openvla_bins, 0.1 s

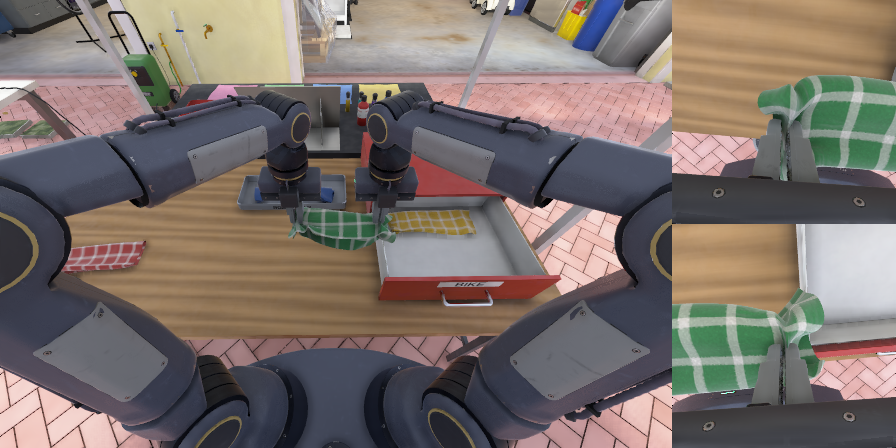R 94 -16 544, 2 62 79, 100 -2 -1, 2. L -87 -16 543, -2 62 78, 100 1 2, 5. Base. Head 0 52. Camera 693, 0 -62 -78

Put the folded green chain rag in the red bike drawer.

127 128 128 128 128 128 12 127 128 128 128 128 128 0 128 102 128 128 128
